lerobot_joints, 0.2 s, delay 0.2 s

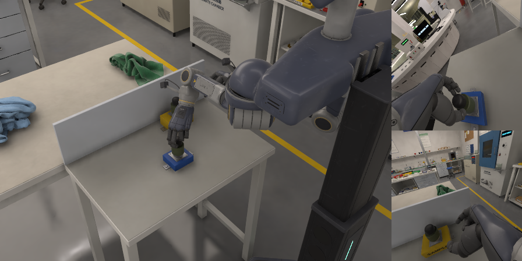R joints 29 17 -45 87 0 -43 74, 605 -106 173, 42 58 -70, 81 -59 0, 29, tips 15 16 124, 15 77 125, 7 44 74, -10 40 66, -22 39 59. L joints -44 53 60 45 -75 -102 123, 497 127 109, 0 0 -100, 47 -88 0, 40, tips 15 -20 125, 23 -75 126, 7 -74 125, -10 -41 66, -22 -39 60. Torso joints 737. Base. Camera -431 804 1119, 59 -49 -64, -64 -77 0
{"right_j1.pos": 28.7, "right_j2.pos": 16.7, "right_j3.pos": -45.4, "right_j4.pos": 86.6, "right_j5.pos": 0.2, "right_j6.pos": -42.9, "right_j7.pos": 73.7, "right_grip.pos": 30, "right_thumb_x.pos": 14.7, "right_thumb_y.pos": 16.3, "right_thumb_z.pos": 124.4, "right_index_x.pos": 14.7, "right_index_y.pos": 76.8, "right_index_z.pos": 125.3, "right_middle_x.pos": 6.7, "right_middle_y.pos": 43.6, "right_middle_z.pos": 73.7, "right_ring_x.pos": -9.8, "right_ring_y.pos": 40.3, "right_ring_z.pos": 65.9, "right_little_x.pos": -21.6, "right_little_y.pos": 39.5, "right_little_z.pos": 59.1, "left_j1.pos": -44.1, "left_j2.pos": 52.8, "left_j3.pos": 60.4, "left_j4.pos": 45.3, "left_j5.pos": -75.3, "left_j6.pos": -102.2, "left_j7.pos": 122.8, "left_grip.pos": 42, "left_thumb_x.pos": 15.3, "left_thumb_y.pos": -19.5, "left_thumb_z.pos": 124.5, "left_index_x.pos": 23.4, "left_index_y.pos": -74.9, "left_index_z.pos": 125.7, "left_middle_x.pos": 6.6, "left_middle_y.pos": -74.3, "left_middle_z.pos": 125.4, "left_ring_x.pos": -9.9, "left_ring_y.pos": -40.6, "left_ring_z.pos": 65.8, "left_little_x.pos": -21.6, "left_little_y.pos": -38.7, "left_little_z.pos": 59.7, "t1.pos": 736.6, "forward.pos": 0.0, "left.pos": 0.0, "turn_left.pos": 0.0}

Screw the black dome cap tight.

{"right_j1.pos": 28.8, "right_j2.pos": 16.6, "right_j3.pos": -45.4, "right_j4.pos": 86.6, "right_j5.pos": 0.2, "right_j6.pos": -42.9, "right_j7.pos": 73.7, "right_grip.pos": 30, "right_thumb_x.pos": 14.6, "right_thumb_y.pos": 16.1, "right_thumb_z.pos": 124.4, "right_index_x.pos": 14.6, "right_index_y.pos": 77.0, "right_index_z.pos": 125.3, "right_middle_x.pos": 6.7, "right_middle_y.pos": 43.6, "right_middle_z.pos": 73.8, "right_ring_x.pos": -9.8, "right_ring_y.pos": 40.5, "right_ring_z.pos": 65.9, "right_little_x.pos": -21.5, "right_little_y.pos": 39.5, "right_little_z.pos": 59.1, "left_j1.pos": -40.8, "left_j2.pos": 55.1, "left_j3.pos": 61.5, "left_j4.pos": 40.9, "left_j5.pos": -74.8, "left_j6.pos": -104.3, "left_j7.pos": 130.5, "left_grip.pos": 42, "left_thumb_x.pos": 15.3, "left_thumb_y.pos": -19.6, "left_thumb_z.pos": 124.5, "left_index_x.pos": 23.5, "left_index_y.pos": -74.6, "left_index_z.pos": 125.7, "left_middle_x.pos": 6.6, "left_middle_y.pos": -73.6, "left_middle_z.pos": 125.3, "left_ring_x.pos": -9.9, "left_ring_y.pos": -40.7, "left_ring_z.pos": 65.4, "left_little_x.pos": -21.4, "left_little_y.pos": -38.7, "left_little_z.pos": 59.8, "t1.pos": 736.6, "forward.pos": 0.1, "left.pos": 0.1, "turn_left.pos": 0.0}
